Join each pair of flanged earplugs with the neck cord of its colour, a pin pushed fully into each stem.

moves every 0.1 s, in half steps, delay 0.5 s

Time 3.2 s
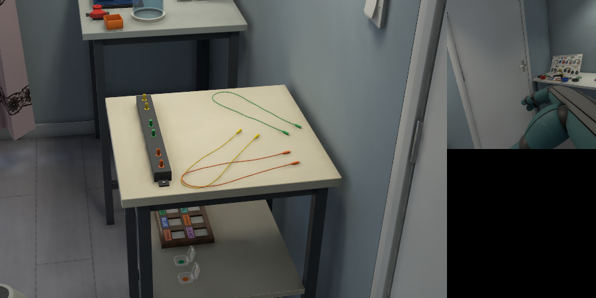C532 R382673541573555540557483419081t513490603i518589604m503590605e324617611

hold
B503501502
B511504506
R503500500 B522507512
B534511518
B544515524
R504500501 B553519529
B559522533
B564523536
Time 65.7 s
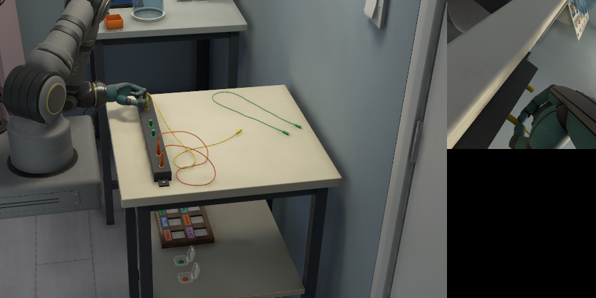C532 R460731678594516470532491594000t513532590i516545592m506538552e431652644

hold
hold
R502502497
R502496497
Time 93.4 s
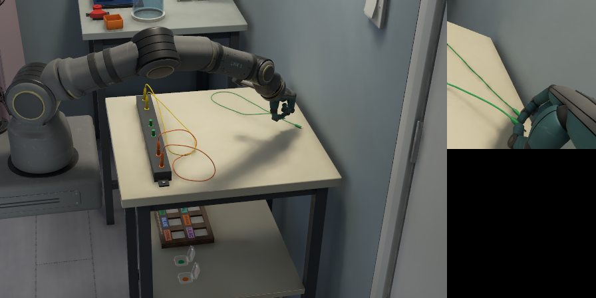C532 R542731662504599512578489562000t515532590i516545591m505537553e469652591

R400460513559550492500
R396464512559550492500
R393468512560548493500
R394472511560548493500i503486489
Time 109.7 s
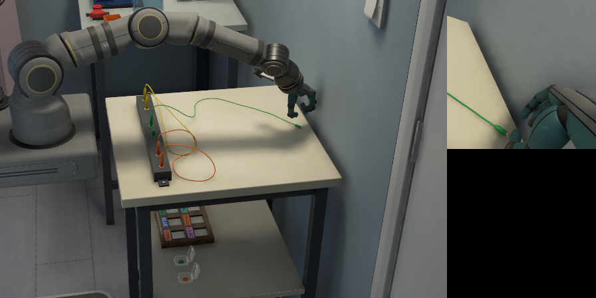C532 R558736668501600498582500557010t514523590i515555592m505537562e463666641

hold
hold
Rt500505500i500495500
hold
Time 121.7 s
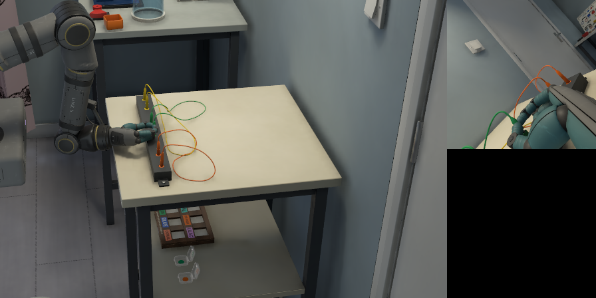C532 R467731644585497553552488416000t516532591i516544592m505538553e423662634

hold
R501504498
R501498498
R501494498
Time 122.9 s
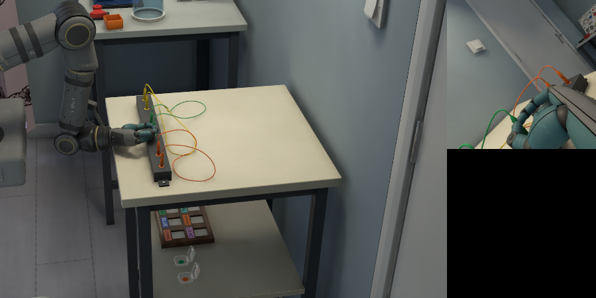C532 R467732644585498553552486416000t517532590i516544592m505538552e423662634

hold
Rt501512493i503488492
Rt499500500i500499500
Rt500499500i500501500
Rt500499499i500502500
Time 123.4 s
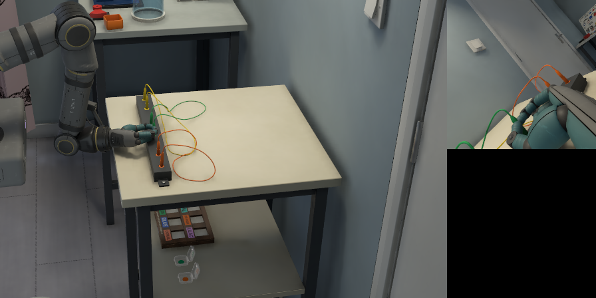C532 R467732644585499553552486416000t517532590i516544592m505538552e423662634

Rt500499499i500502500
Rt500498500i500502500
Rt499492500i499510499m500499504
Rt498489501m500498506
R501500498t498493500m500498506
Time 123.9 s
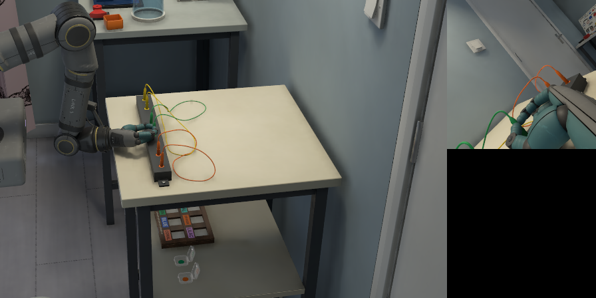C532 R467732644585498553552486416000t517530591i516545592m505538552e423662634

Rt498499500m500500505
Rm500501504
Rm500501503
Rt500501500
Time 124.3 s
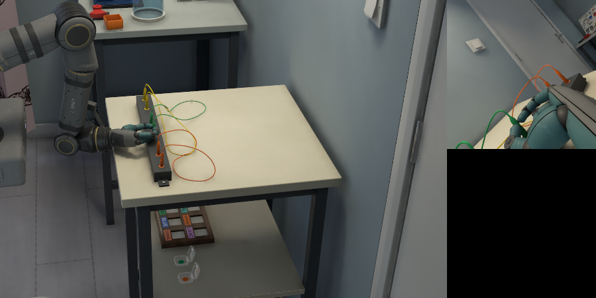C532 R467732644585499553552486416008t516524591i515553592m505536555e423662634

Rm500500501
Rm500500501
hold
hold
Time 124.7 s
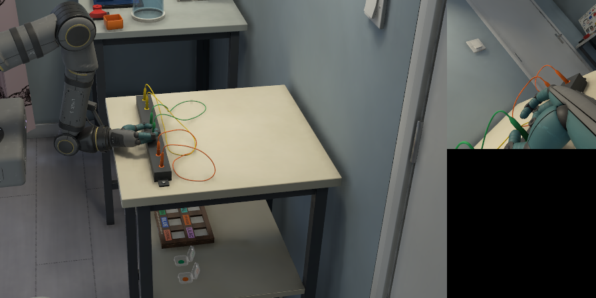C532 R467732644585498553552486416011t514522591i515556591m505536561e423662634

R494498495
R487492490
R481474486e487478510
R479454484e476454515
R483426490e464426511
R489408492
R495408496
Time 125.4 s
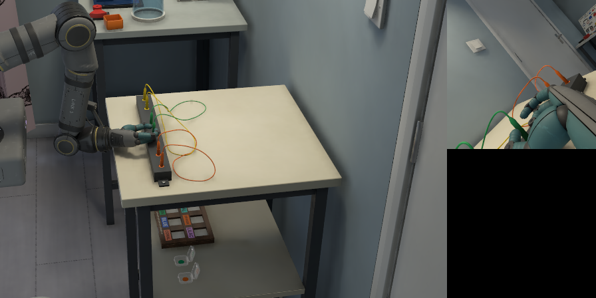C532 R466732643585498553552486416011t515523591i515556591m505537562e423662634

R498422496
R500450497
R501474498
hold
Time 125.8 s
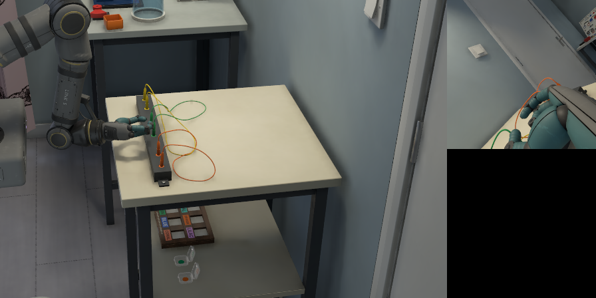C532 R463722642585498553552486416011t515523591i515556591m505537562e418652635

hold
hold
hold
hold
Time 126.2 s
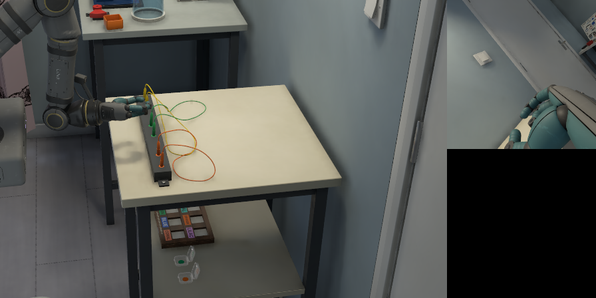C532 R463712641585498553552486416011t515523591i515556591m505537562e413642632

hold
hold
hold
hold
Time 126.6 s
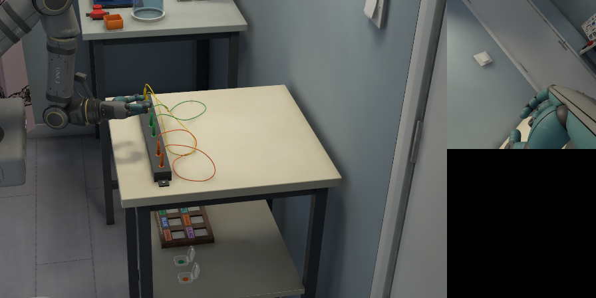C532 R463711641585497553552486416011t515523591i515556591m505537562e413642632

hold
hold
hold
hold
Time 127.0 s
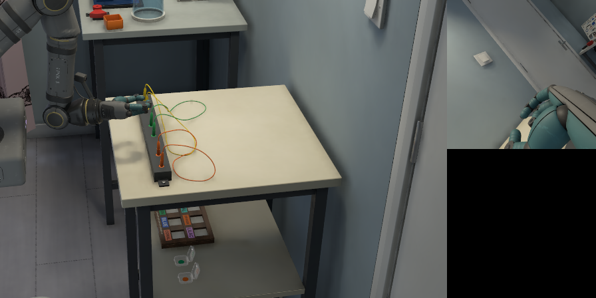C532 R463711641585497553552486416011t515523591i515556591m505537562e413642632

done
